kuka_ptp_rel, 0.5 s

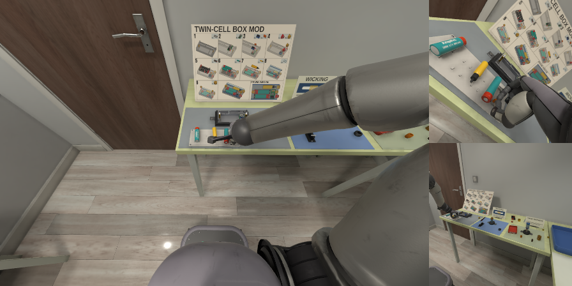R joints 154 16 27 130 -108 -34 114, 451 -63 13, 3 3 -100, 100 -9 2, 0, tips 15 32 90, 16 45 91, 5 36 61, -8 34 54. Torso joints 595. Base. Camera 123 0 455, 58 1 -82, 1 -100 0

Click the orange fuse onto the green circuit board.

SET_thumb({thumb_x 0.1, thumb_y 1.5, thumb_z -0.7})
SET_index({index_x 0.3, index_y -3.1, index_z -0.8})
SET_middle({middle_x 0.1, middle_y 0.1, middle_z -4.2})
SET_ring({ring_x 0.0, ring_y 0.1, ring_z -2.9})
